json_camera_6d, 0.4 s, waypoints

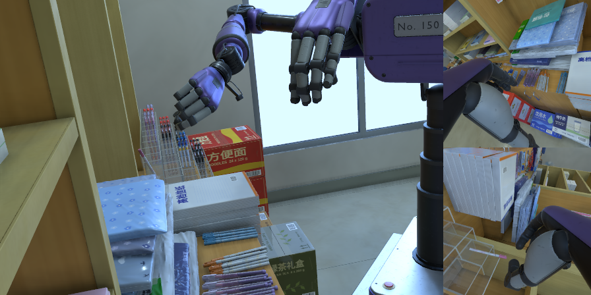R -161 -76 1656, -79 61 4, 17 28 -94, 16, tips 29 52 195, 29 112 198, 11 76 130, -17 70 116, -38 68 104. L 246 -161 1242, 12 94 32, 58 -33 75, 168, tips 26 19 216, 37 -182 218, 7 -183 219, -22 -184 213, -49 -181 180. Camera 1451, -12 -94 -32
{"right": {"position": [-0.161, -0.076, 1.656], "rotation": [0.591, 0.737, 0.328, 0.168, 0.285, -0.944], "gripper": 0.016, "thumb": [0.029, 0.052, 0.195], "index": [0.029, 0.112, 0.198], "middle": [0.011, 0.076, 0.130], "ring": [-0.017, 0.070, 0.116], "little": [-0.038, 0.068, 0.104]}, "left": {"position": [0.246, -0.161, 1.242], "rotation": [-0.805, -0.091, 0.586, 0.580, -0.328, 0.746], "gripper": 0.168, "thumb": [0.026, 0.019, 0.216], "index": [0.037, -0.182, 0.218], "middle": [0.007, -0.183, 0.219], "ring": [-0.022, -0.184, 0.213], "little": [-0.049, -0.181, 0.180]}}

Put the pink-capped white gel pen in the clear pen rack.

{"right": {"position": [-0.152, -0.085, 1.661], "rotation": [0.597, 0.730, 0.333, 0.160, 0.297, -0.941], "gripper": 0.015, "thumb": [0.029, 0.052, 0.195], "index": [0.029, 0.111, 0.198], "middle": [0.011, 0.076, 0.130], "ring": [-0.017, 0.070, 0.115], "little": [-0.037, 0.069, 0.104]}, "left": {"position": [0.246, -0.160, 1.241], "rotation": [-0.806, -0.093, 0.585, 0.580, -0.325, 0.747], "gripper": 0.168, "thumb": [0.026, 0.019, 0.216], "index": [0.037, -0.182, 0.218], "middle": [0.007, -0.183, 0.219], "ring": [-0.022, -0.184, 0.213], "little": [-0.049, -0.181, 0.180]}}
